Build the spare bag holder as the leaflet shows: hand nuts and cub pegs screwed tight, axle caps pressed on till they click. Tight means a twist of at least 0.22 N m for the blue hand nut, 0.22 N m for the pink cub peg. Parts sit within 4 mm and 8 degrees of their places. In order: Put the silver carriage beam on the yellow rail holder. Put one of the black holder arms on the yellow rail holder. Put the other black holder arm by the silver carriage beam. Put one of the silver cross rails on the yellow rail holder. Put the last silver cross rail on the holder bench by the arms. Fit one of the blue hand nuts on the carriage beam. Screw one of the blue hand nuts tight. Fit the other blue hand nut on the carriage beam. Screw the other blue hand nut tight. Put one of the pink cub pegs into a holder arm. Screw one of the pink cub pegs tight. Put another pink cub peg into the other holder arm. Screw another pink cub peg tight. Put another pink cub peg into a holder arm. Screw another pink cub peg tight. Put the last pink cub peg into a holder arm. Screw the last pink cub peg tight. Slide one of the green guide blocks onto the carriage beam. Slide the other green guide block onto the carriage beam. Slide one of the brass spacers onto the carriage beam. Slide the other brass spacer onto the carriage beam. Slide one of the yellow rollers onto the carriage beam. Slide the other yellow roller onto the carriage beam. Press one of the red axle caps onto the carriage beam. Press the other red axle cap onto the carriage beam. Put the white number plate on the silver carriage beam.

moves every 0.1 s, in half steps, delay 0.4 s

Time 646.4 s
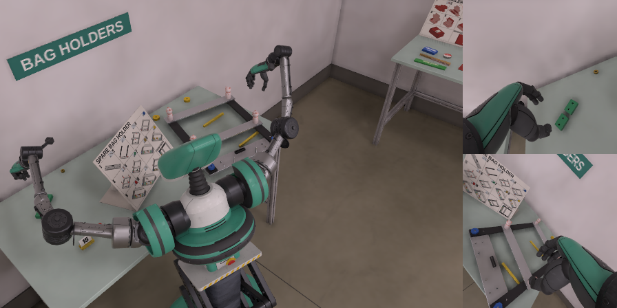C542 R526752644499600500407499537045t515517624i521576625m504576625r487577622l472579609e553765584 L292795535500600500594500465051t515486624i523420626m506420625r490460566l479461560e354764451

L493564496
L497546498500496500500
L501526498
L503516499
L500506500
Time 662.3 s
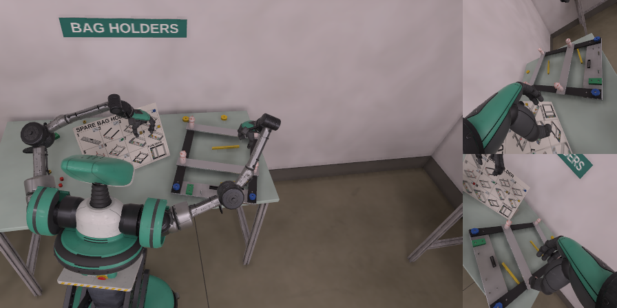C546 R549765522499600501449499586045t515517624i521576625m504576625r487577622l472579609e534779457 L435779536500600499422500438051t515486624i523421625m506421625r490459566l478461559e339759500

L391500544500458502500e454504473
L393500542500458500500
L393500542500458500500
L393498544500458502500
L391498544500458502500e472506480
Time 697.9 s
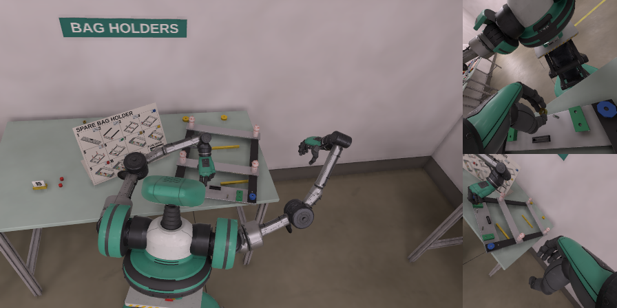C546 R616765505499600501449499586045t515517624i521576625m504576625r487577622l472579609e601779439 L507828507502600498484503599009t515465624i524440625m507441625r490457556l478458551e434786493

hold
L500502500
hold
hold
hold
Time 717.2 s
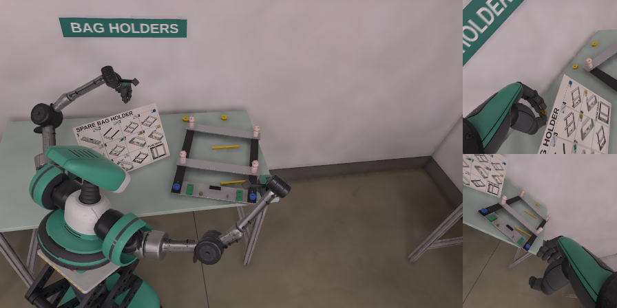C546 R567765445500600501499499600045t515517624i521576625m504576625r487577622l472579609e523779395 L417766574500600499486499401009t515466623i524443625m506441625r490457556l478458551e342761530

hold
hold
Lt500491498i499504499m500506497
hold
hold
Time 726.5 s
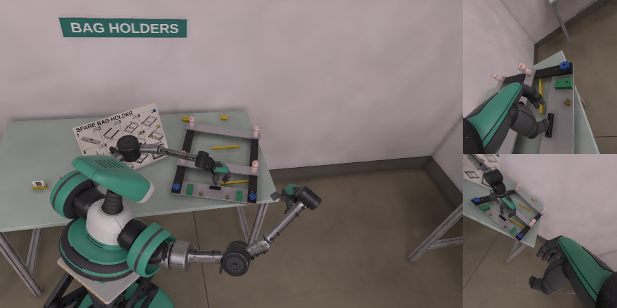C546 R585765439500600501499499600045t515517624i521576625m504576625r487577622l472579609e540779389 L528832512500600498413500451031t515476624i523430625m506431625r490460565l479462557e422788519

L454478543500488500500t500512500i500488500m500487500
L429466567500484500500t500512500i500488500m500488500
L420464575500482500500e432480539
L419468576498480501500e433480533
L420470575498480501500e432484529
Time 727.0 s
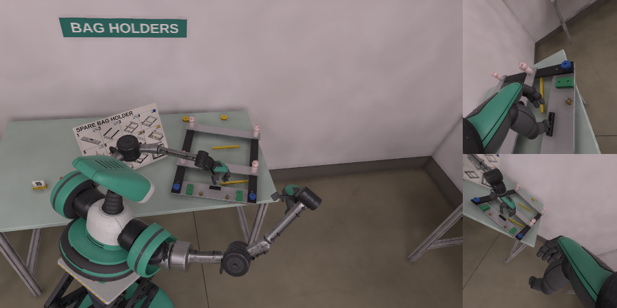C546 R585765438500600501499499600045t515517624i521576625m504576625r487577622l472579609e540779389 L526831514500600499414499449038t515479624i523427625m506427625r490460566l479461559e422787519

L420470575498480501500e430490525
L420468575501482502500e434490520
L420468575501482502500e436490516
L422468574501482502500e438490512
L422468574498480501500e443492509
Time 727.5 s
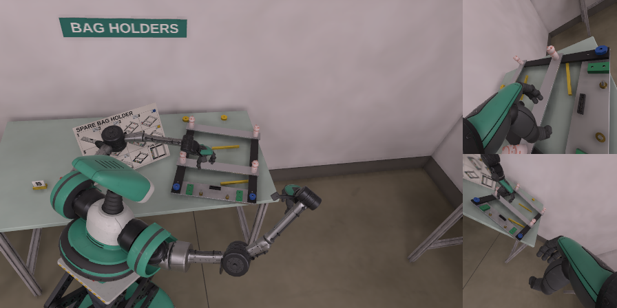C546 R585765438500600501499499600045t515517624i521576625m504576625r487577622l472579609e540779389 L507823533501600499424499435057t515489624i523417625m506417625r490460566l479461559e404783528

L422468574500480500500e444492506
L431472566500482500500
L449482549501488502500
L471488529
L488494511500498500500
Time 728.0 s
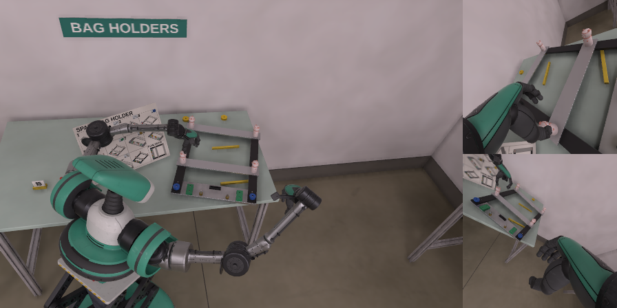C546 R585765439500600501499499600045t515517624i521576625m504576625r487577622l472579609e540779389 L487815553500600499436499423057t515489624i523417625m506417625r490460566l479461559e388781532

hold
hold
hold
B501499500
B503497500
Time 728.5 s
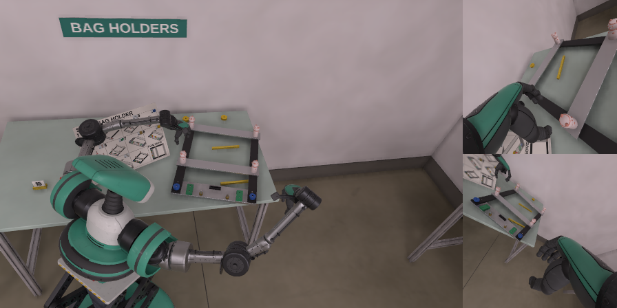C546 R585765438500600501499499600045t515517624i521576625m504576625r487577622l472579609e540779389 L478811562500600499442500419057t515489624i523417625m506417625r490460566l479461559e379781533

B506495500
B510492500
B514490500
B517487500
B520485500
B523482500
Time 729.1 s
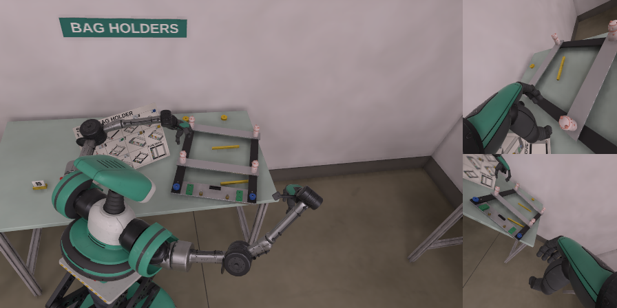C546 R587765439500600501499499600045t515517624i521576625m504576625r487577622l472579609e541779389 L480811562500600499442500419057t515489624i523417625m506417625r490460566l479461559e381781533

B526480500
B529478500
B532476500
B534474500
B536472500
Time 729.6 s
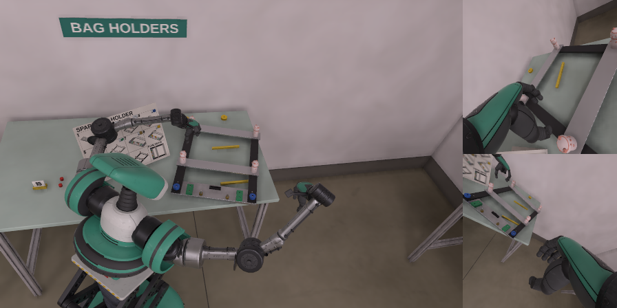C546 R600765444500600501499499600045t515517624i521576625m504576625r487577622l472579609e555779394 L494811567500600499442500419057t515489624i523417625m506417625r490460566l479461559e395781538

B538471500
B539470500
B540470500
B541469500
B542468500
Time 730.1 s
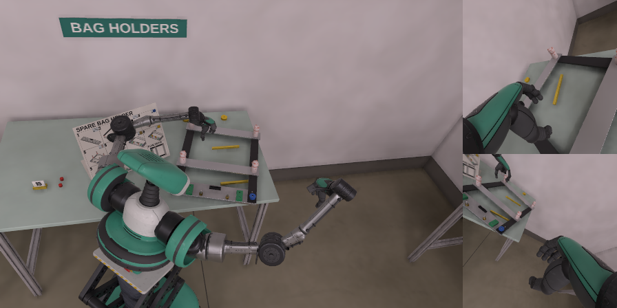C546 R621765451500600501499499600045t515517624i521576625m504576625r487577622l472579609e576779401 L515811574500600499442500419057t515489624i523417625m506417625r490460566l479461559e416781545

B542467500
B542468500
B542468500
B541469500
B540469500
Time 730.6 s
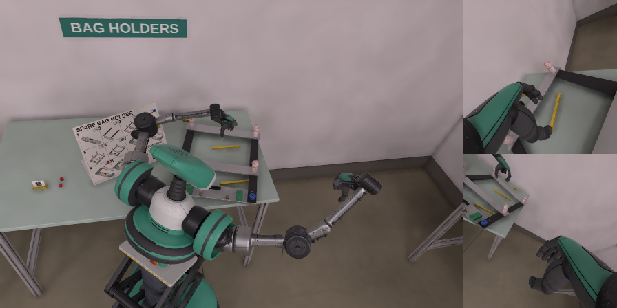C546 R646765459500600501499499600045t515517624i521576625m504576625r487577622l472579609e601779410 L540811583500600499442500419057t515489624i523417625m506417625r490460566l479461559e441781554

B539471500
B537472500
B535473500
B533474500
L499498498 B531476500
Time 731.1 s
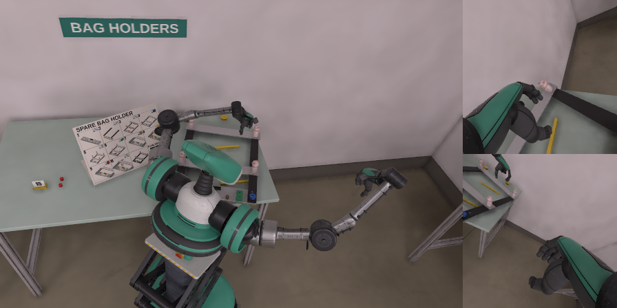C546 R669765467500600501499499600045t515517624i521576625m504576625r487577622l472579609e621779416 L562811590500600499442500419057t515489624i523417625m506417625r490460566l479461559e461781561

B529478500
B526480500
B523483500
B519486500
B516488500
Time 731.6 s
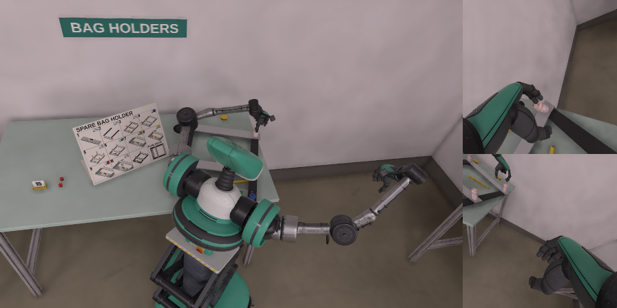C546 R690766474500600501499499600045t515517624i521576625m504576625r487577622l472579609e642779424 L583811597500600499442499419057t515489624i523417625m506417625r490460566l479461559e482781568

B513490500
B510493500
B506496500
hold
hold
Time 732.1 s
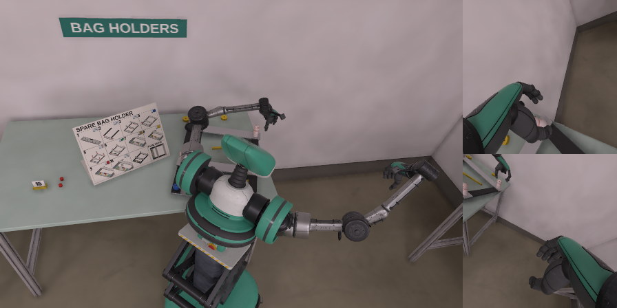C546 R702765478500600501499499600045t515517624i521576625m504576625r487577622l472579609e655779428 L595811602500600499442499419057t515489624i523417625m506417625r490460566l479461559e495781572

hold
hold
hold
L486504514500496500500
L467508530498492501500
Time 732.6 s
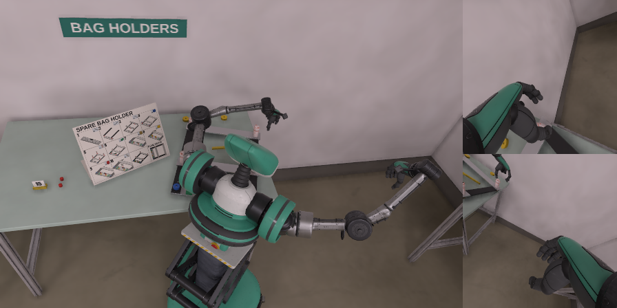C546 R704765479500600501499499600045t515517624i521576625m504576625r487577622l472579609e659779429 L597811602500600499442500419057t515489624i523417625m506417625r490460566l479461559e498781574

L444514550498488501500
L431520563500484500500
L425522572500482500500e451514499
L425522572500482500500e455510497
L423520571500482500500e456510496
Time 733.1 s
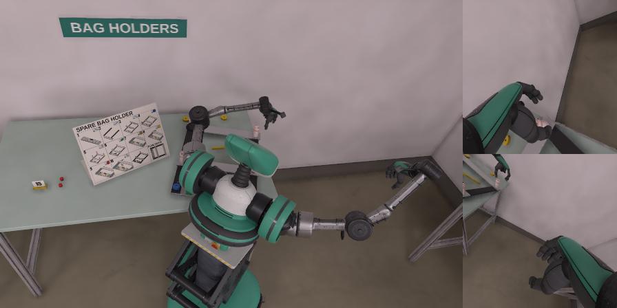C546 R704765479500600501499499600045t515517624i521576625m504576625r487577622l472579609e659779429 L593812606500600499445499417057t515489624i523417625m506417625r490460566l479461559e496782574

L422522570500480500500e461510495
L423522569500480500500
L424522570500482500500
L424522570500482500500
L423522571501482502500
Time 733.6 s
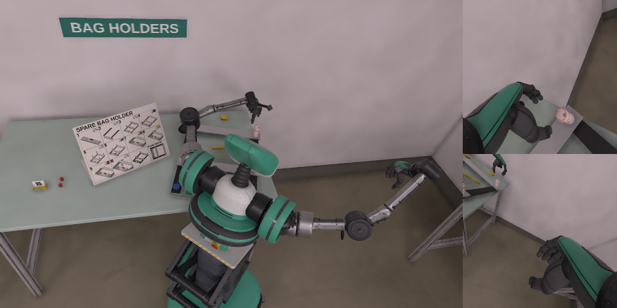C546 R704765479500600501499499600045t515517624i521576625m504576625r487577622l472579609e659779429 L575818625501600499458499409057t515489624i523417625m506417625r490460566l479461559e485785573

L424522570503482501500
L424524570502482499500e486506497
L426528569500480500500
L429532567500482500500
L440542557501484502500
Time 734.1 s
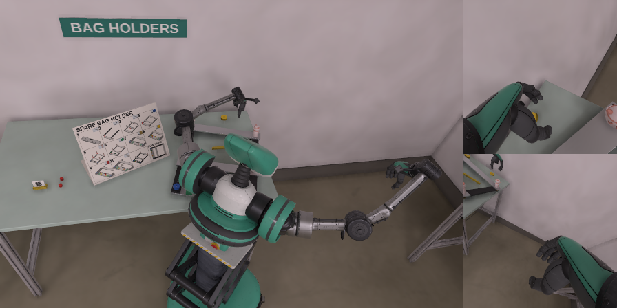C546 R704765479500600501499499600045t515517624i521576625m504576625r487577622l472579609e659779429 L554824645501600499475499403057t515489624i523417625m506417625r490460566l479461559e478789572

L451546545503488501500
L473546525
L489538509
L500528500
L499516498
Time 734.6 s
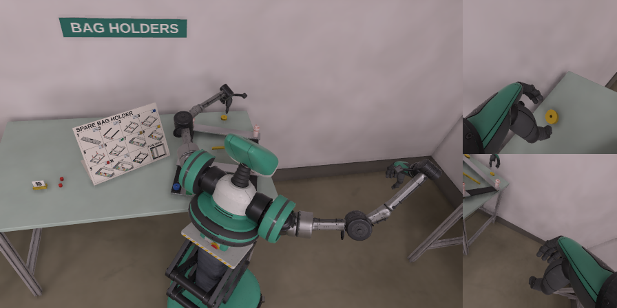C546 R704765479500600501499499600045t515517624i521576625m504576625r487577622l472579609e659779429 L539833660501600498489498401057t515489624i523417625m506417625r490460566l479461559e477791573

L499508498
L500504500
hold
hold
hold
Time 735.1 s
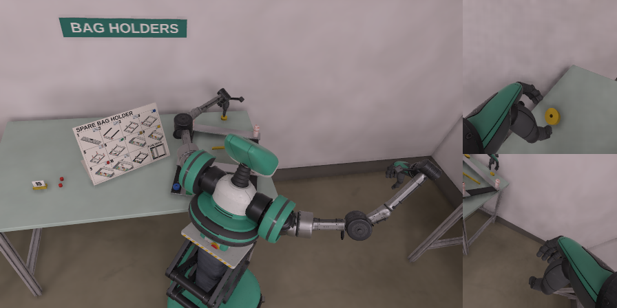C546 R704765479500600501499499600045t515517624i521576625m504576625r487577622l472579609e659779429 L536840662501600499491499400057t515489624i523417625m506417625r490460566l479461559e477794573

L501514497
L502530496499498498500
L502542499e499508498
L502540499
L500532500
L500522500
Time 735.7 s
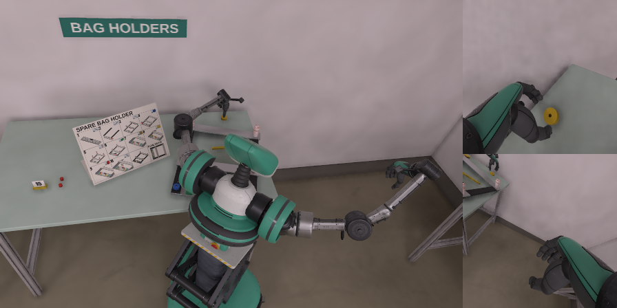C546 R704765479500600501499499600045t515517624i521576625m504576625r487577622l472579609e659779429 L536843662501600499491499400057t515489624i523417625m506417625r490460566l479461559e477795573

L500510500
L502504499
L499502498
hold
hold
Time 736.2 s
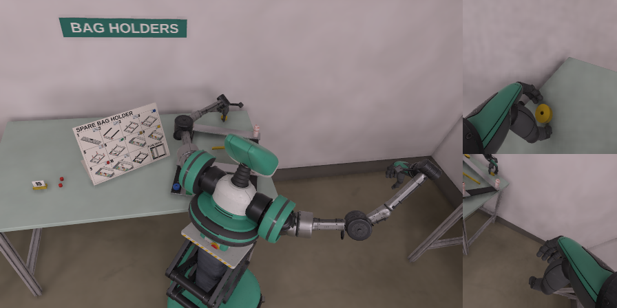C546 R704765479500600501499499600045t515517624i521576625m504576625r487577622l472579609e659779430 L537851662502600498492499400057t515489624i523417625m506417625r490460566l479461559e477797573

hold
Lt500493500i500506500m500505500
Lt500488500i500512500m500511500
Lt500487500i500512500m500512500
Lt500500501i500501500m500501500
Lt500495500i500501500m500502500r500500499l500500499
Lt501487497i499506499m500506498r500500497l500500497
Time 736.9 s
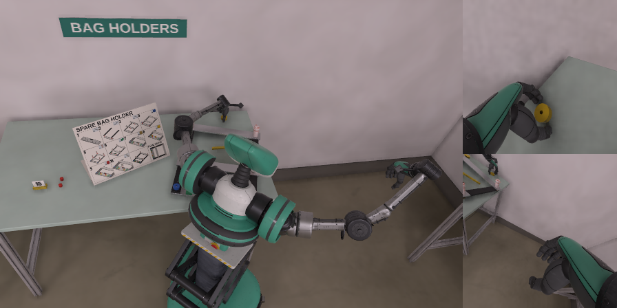C546 R704765479500600501499499600045t515517624i521576625m504576625r487577622l472579609e659779430 L537852662502600499492499400055t515488624i523418625m506418625r490460566l479461559e477798573

Lt502478494i499511498m499511497
Li499510498r500500497l501499497
Lt501481495i499512498m500511497r500500497
Lt501482495l501499498
Lr500500497l500500498
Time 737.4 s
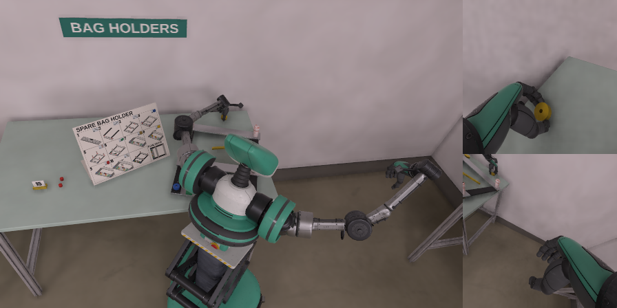C546 R704765479500600501499499600045t515517624i521576625m504576625r487577622l472579609e659779430 L537851662502600499492499400034t515476624i523428625m506428625r490460565l479461558e477798573

Ll500500498
L500500500r500499497l500500498
hold
Lt501481495i499510497r500499498l500499498
L500500500
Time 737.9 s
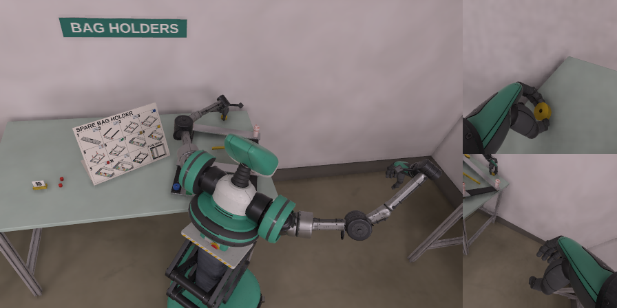C546 R704765479500600501499499600045t515517624i521576625m504576625r487577622l472579609e659779430 L537851662502600499492499400031t515475624i524429625m506429625r490460560l479460554e477798573

hold
L500500500t501487497i499506499m499506498r500499499l500499499
hold
Lr500499499
Li499507499r499499499
L500494500
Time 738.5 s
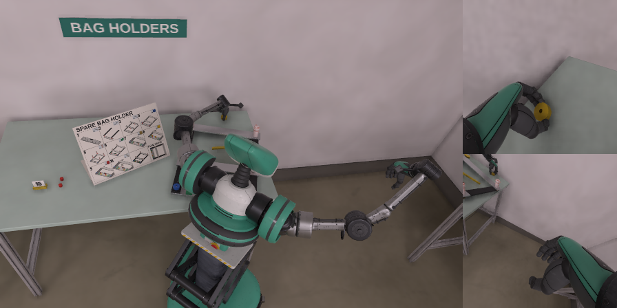C546 R704765479500600501499499600045t515517624i521576625m504576625r487577622l472579609e659779430 L537852662502600499492499400031t515476624i524430625m507429625r490459557l478459551e477798573

L500486500
L500476500
L501468494500502500500
L503456479500512500500
L502448460500524500500
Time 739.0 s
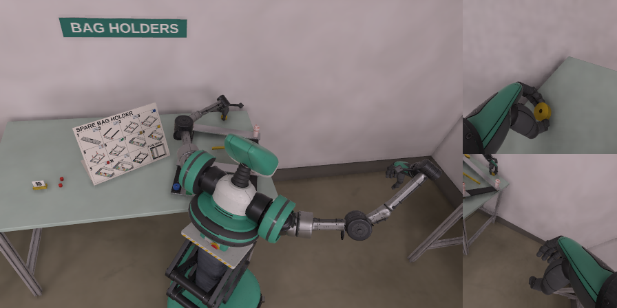C546 R704765479500600501499499600045t515517624i521576625m504576625r487577622l472579609e659779430 L537851662502600499492499400032t515476624i524429625m506429625r490458556l478458550e477798573

L504450437500538500500t501486497i499508498m500507498r500499500
L505458417500548500500t502484496i499509498m500508498
L507464406500556500500t502482495i499510497m500509497
L507468403498560501500t502480494
L509472402497560499500t502480495m500509497
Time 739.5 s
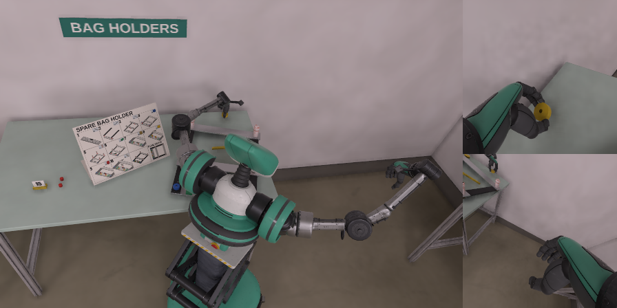C546 R704765479500600501499499600045t515517624i521576625m504576625r487577622l472579609e659779430 L537842658502600499483499401032t515476624i524429625m506429625r490457556l478458550e473795571

L508474401497560499500e453492469
L506476402497560499500
L508474401497560499500
L508476401497560499500
L509476402497560499500
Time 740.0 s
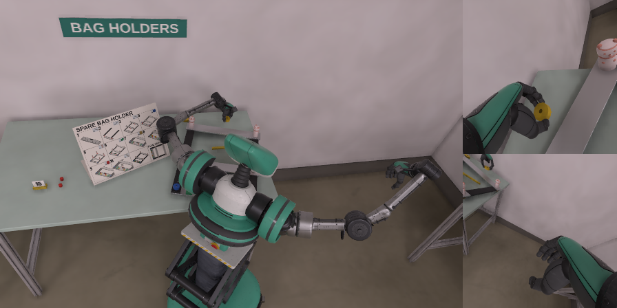C546 R704765479500600501499499600045t515517624i521576625m504576625r487577622l472579609e659779430 L539833635501600500440501420031t515476624i524429625m506429625r490457556l478458550e456794563

L509476402497562499500
L508476405497560499500
L505480422498548501500
L504486445498532501500
L503494472497518499500
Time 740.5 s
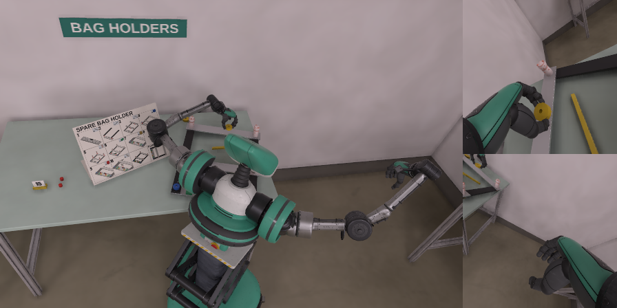C546 R704765479500600501499499600045t515517624i521576625m504576625r487577622l472579609e659779429 L540827610501600500408501460031t515476624i524430625m506429625r490457556l478458550e447794556

Lt501484496i499508499m500508498
Lt501487497i499507499m500506498
hold
B499500500
B491498500
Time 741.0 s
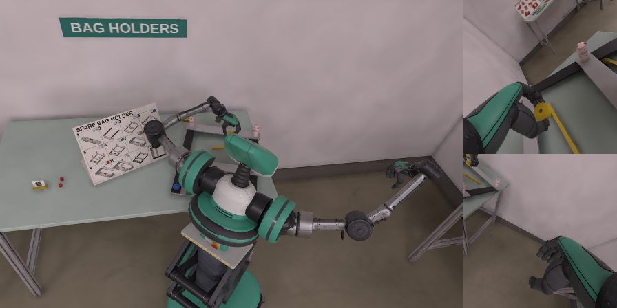C546 R704765479500600501499499600045t515517624i521576625m504576625r487577622l472579609e659779429 L541822593501600500400501496031t515476624i524430625m506429625r490457556l478458550e445793554

B476494500
B462490500
B456489501
B459490501
B471493500
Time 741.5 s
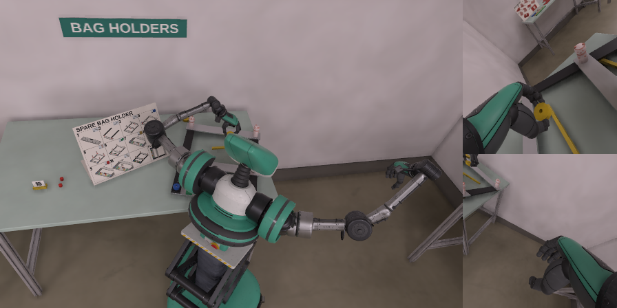C546 R704766479500600501499499600045t515517624i521576625m504576625r487577622l472579609e658779428 L541823593501600499400500496032t515476624i524429625m506429625r490457556l478458550e445793554

hold
hold
hold
hold
hold
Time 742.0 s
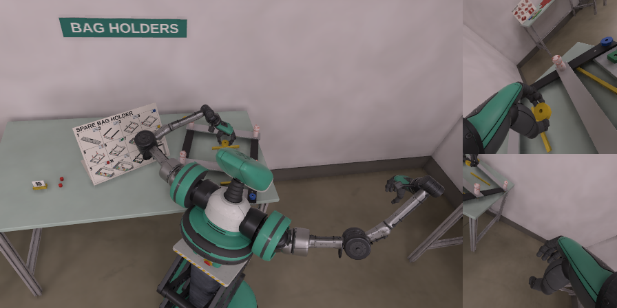C546 R696765458500600502498498600045t515517624i521576625m504576625r487577622l472579609e652779410 L533821572501600500400501496032t515476624i524429625m506429625r490457556l478458550e438793535

hold
hold
hold
hold
hold
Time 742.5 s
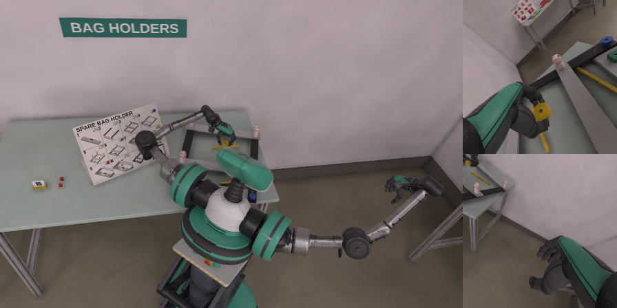C546 R696765459500600501498499600045t515517624i521576625m504576625r487577622l472579609e651779409 L534822573501600499400501496032t515476624i524429625m506429625r490457556l478458550e438793535

L502498477500512500500
L505502453502528499500
L506504423502546499500
L507504403500558500500
L507502392498566501500t501485496i498509498m500507498
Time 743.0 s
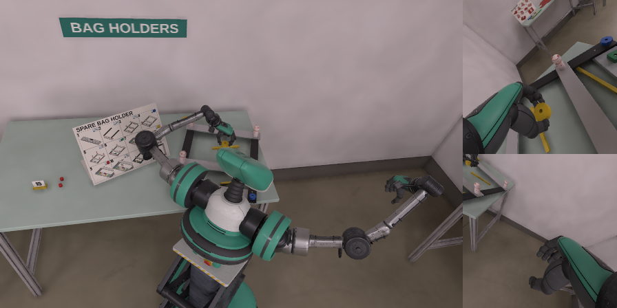C546 R697765460500600501498499600045t515517624i521576625m504576625r487577622l472579609e651779410 L534822573501600499400501496032t515476624i524429625m506429625r490457556l478458550e438793535

L509502388498568501500t502483496i498510498m500508498
L509502388500568500500t502480494i499511497m500509497
L509504388498568501500
L509504391498568501500t502481495
L510504390497568499500
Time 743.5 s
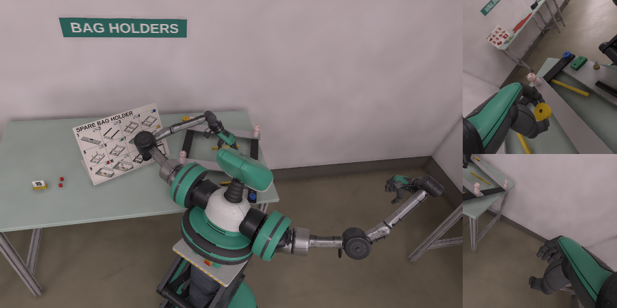C546 R697765460500600501498499600045t515517624i521576625m504576625r487577622l472579609e651779410 L535823554501600500407501536032t515476624i523429625m506429625r490457556l478458550e438794534

L510508390497568499500e548492535
L510516392498566501500e556494540
L508526408500556500500
L505538429498542501500
L502540460497524499500
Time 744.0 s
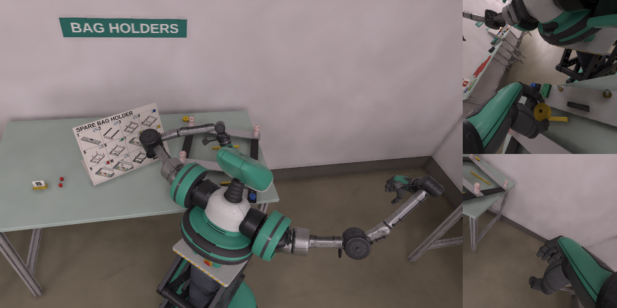C546 R697765460500600501498499600045t515517624i521576625m504576625r487577622l472579609e651779410 L537824523501600499448501585031t515476624i524430625m506429625r490457556l478458550e446794542

L499538484t501484496i498509498m500507498
L498528497t502482495i498510498m500508498
L500518500500500500500t501487497i499507498m500506498
hold
L500504500
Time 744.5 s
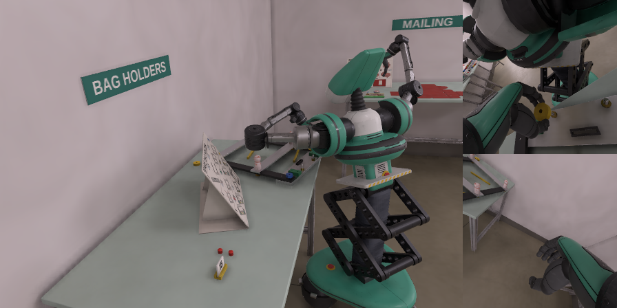C523 R716600757499600500414499550045t515517624i521576625m504576625r487577622l472579609e735614693 L594666644501600499406501535031t515476624i524430625m506429625r490457556l478458550e516630596

Lm500506499
L500500500
hold
hold
L503504499498500499500
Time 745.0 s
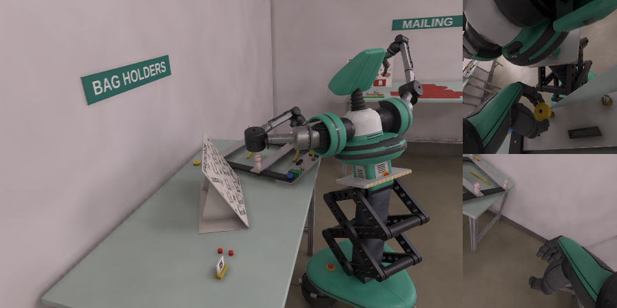C523 R716600757499600500413499550045t515517624i521576625m504576625r487577622l472579609e735614693 L595671644502600499407502536032t515476624i524429625m506429625r490457556l478458550e516631595

L503508499496500498500
L503508499
L500506500
L500506500
L500508500
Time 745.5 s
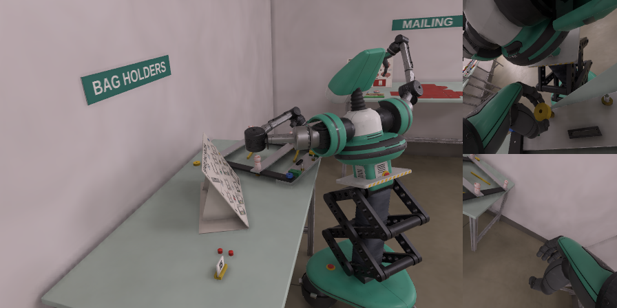C523 R716600757499600500413499550045t515517624i521576625m504576625r487577622l472579609e735614693 L595671644502600499407502536032t515476624i524429625m506429625r490457556l478458550e516632596

L501508498
L499506497
L498504499
L500502500
hold
